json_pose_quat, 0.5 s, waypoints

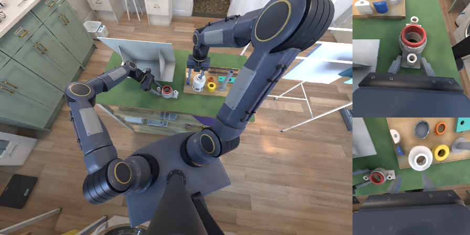R 446 -290 157, 0 0 -100, -51 -86 0, 56. L 524 -72 18, -39 -59 -71, -83 55 0, 51. Base. Camera 28 -20 697, 36 -13 -92, -34 -94 0
{"right": {"position": [0.446, -0.290, 0.157], "rotation": [0.001, -0.965, 0.262, 0.001], "gripper": 0.056}, "left": {"position": [0.524, -0.072, 0.018], "rotation": [0.338, 0.438, -0.813, 0.180], "gripper": 0.051}, "base": [0.000, 0.000, 0.000]}

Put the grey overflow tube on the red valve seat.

{"right": {"position": [0.398, -0.473, 0.230], "rotation": [-0.001, -0.965, 0.262, 0.001]}, "left": {"position": [0.524, -0.072, 0.016], "rotation": [0.338, 0.438, -0.813, 0.179], "gripper": 0.041}}
